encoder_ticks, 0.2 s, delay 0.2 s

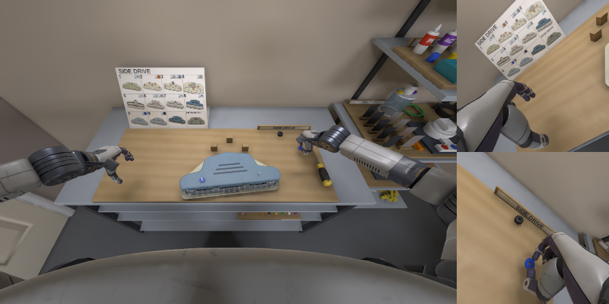R joints 46 58 -68 91 39 -45 48, 589 -344 49, 0 0 -100, 100 -1 0, 7, tips 18 31 107, 18 61 108, 6 45 63, -10 42 56, -22 42 51. L joints 75 92 -102 129 40 -45 59, 421 371 154, 0 0 -100, -100 1 0, 77, tips 15 -1 124, 23 -92 126, 6 -93 125, -10 -40 66, -22 -39 60. Torso joints 753. Base. Head 0 54. Camera 123 0 674, 58 0 -81, 0 -100 0
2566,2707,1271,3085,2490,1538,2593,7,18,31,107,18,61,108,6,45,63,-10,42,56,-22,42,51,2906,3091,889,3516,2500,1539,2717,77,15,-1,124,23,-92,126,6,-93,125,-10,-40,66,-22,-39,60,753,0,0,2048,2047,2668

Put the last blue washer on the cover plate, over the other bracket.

2548,2728,1268,3271,2449,1471,2605,0,17,33,105,19,55,105,6,45,63,-11,43,56,-22,42,51,2906,3091,889,3516,2500,1539,2717,77,15,-1,124,23,-92,126,6,-93,125,-10,-40,65,-21,-39,59,753,0,0,2048,2046,2668
